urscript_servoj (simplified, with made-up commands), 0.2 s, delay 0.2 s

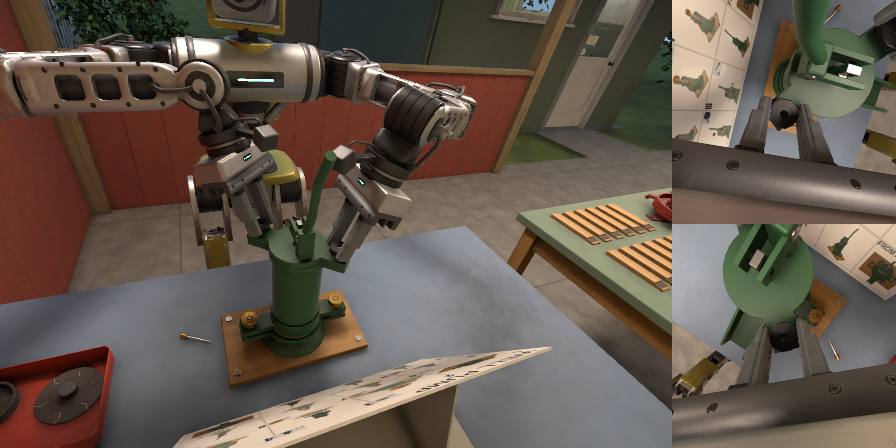R joints 96 39 -87 118 86 -76 35, 419 -58 253, 26 27 -93, 72 -70 0, 27. L joints 87 27 -76 83 98 -84 -32, 504 44 253, 2 -38 -93, -100 -4 0, 27. Torso joints 399. Base. Camera 846 -137 570, -73 36 -58, 37 92 11
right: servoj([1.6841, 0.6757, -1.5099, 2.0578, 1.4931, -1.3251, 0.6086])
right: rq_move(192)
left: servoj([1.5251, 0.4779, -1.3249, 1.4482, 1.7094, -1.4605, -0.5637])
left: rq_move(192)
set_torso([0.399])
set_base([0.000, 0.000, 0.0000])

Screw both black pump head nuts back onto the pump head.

right: servoj([1.7593, 0.4699, -1.5792, 2.0376, 1.3730, -1.5901, 1.6353])
right: rq_move(255)
left: servoj([1.5558, 0.2451, -1.3278, 1.0124, 1.8198, -1.7804, -1.5758])
left: rq_move(255)
